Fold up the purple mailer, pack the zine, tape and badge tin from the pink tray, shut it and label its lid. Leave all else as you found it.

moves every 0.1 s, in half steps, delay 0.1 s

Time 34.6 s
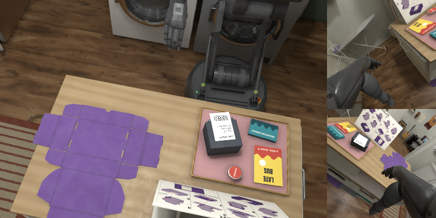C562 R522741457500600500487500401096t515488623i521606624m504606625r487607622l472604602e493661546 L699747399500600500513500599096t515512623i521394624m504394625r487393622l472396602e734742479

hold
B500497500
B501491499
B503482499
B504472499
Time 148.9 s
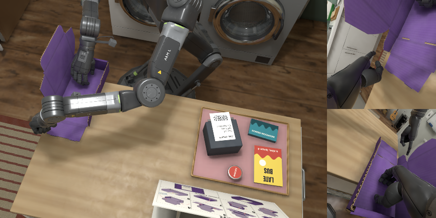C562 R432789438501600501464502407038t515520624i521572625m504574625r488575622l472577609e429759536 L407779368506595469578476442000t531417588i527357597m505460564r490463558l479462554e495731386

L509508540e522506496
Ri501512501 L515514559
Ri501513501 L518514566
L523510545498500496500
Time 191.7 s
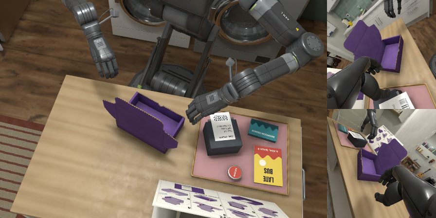C562 R459757426513596477547474416030t515524624i521569625m504569625r488570622l472572609e405742521 L543755381500600500599500516060t515491624i521416625m504416625r487416622l473413610e629719426

R498500499 L497498501
hold
hold
Lt500506500i500492499m500497500r500499500
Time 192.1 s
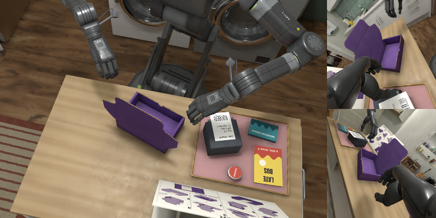C562 R459757425513597477548474416030t515524624i521569625m504569625r488570622l472572609e405742521 L543755381500600500599500516060t515491624i521416625m504416625r487416622l473413610e630718427

Lt499520499i501477495m500484498r500491499l499497499
Lt499534492i500464488m500468492r500479496l499490496
Lt500535485i500466485m500462485r500467490l497473485
Lt500525485m500474488r500468487l498471481
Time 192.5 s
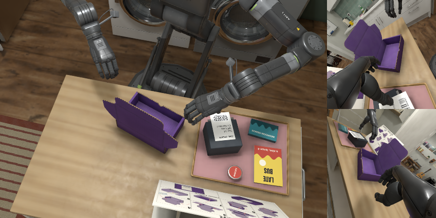C562 R459757425513597477548474416030t515524624i521569625m504569625r488570622l472572609e405742521 L543755381500600500599500516096t514517621i521386617m504392621r487400620l472406607e630718427

Li500490492m500487492l498476480
Lt501504495m501493495r500489493
Lt501502497i500498498r500493495l499494494
L502498501500498500500t500497503i500502502m500503503r500502502l501500501
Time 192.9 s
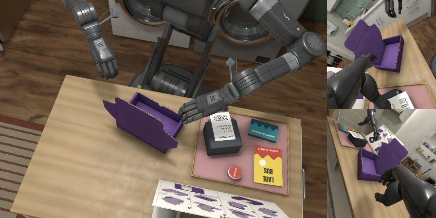C562 R459757425513597477548474416030t515524624i521569625m504569625r488570622l472572609e405742521 L543755381500600500599500516096t515535608i521371607m504371609r487373607l470377585e630718427

L512498493500484500500t500490508i500508507m500510508r500510508l502506507
L523500487500470500500t500488509i500511509m500512509r500512509l502509509
L530500484500462500500t500489507i500511509m500512509r500512509l501510509
L532500485498460499500i500511508m500510507r500505503l501509508
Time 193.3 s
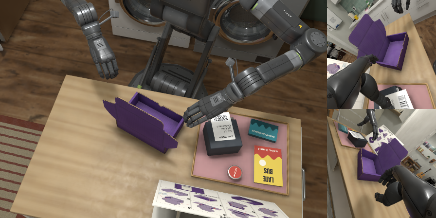C562 R459757425513597477548474416030t515524624i521569625m504569625r488570622l472572609e405742521 L546755379500600500596500530096t515526615i521380615m504381617r487381614l471383592e632716428

L532500485498458499500t500496502i500505503m500504503r500505503l500503503
L530502484500460500500t500497502i500505503m500503502l500503503
L528502483501460498500t500497502i500501500m499500500
L530502484501460498500t500498500i500506502m500504501
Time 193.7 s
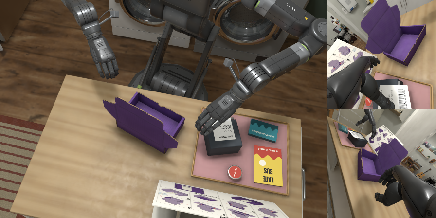C562 R459757425513597477548474416030t515524624i521569625m504569625r488570622l472572609e405742521 L553756376500600500583500555096t515519619i521388620m504388622r487388618l472390598e637708432

L531500483498460499500t500506497i500501501m500501501
L531500483498460499500t500499500i500498500m500499500
L530500484498460499500t500488504i500501500m500501500
L530502484500460500500t500499500i500501500m500500499
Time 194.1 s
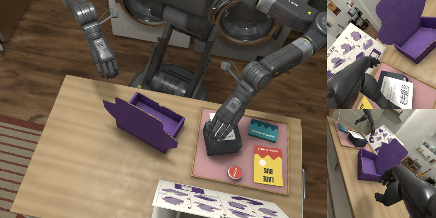C562 R459757425513597477548474416030t515524624i521569625m504569625r488570622l472572609e405742521 L560756372501600500564500577096t515519619i521389621m504388623r487388618l472390599e640703435

L530502484500460500500t500501500m501500500
L530502484501460498500i500498500m500499500
L530502484499460497500i500499500
L530500482499460497500
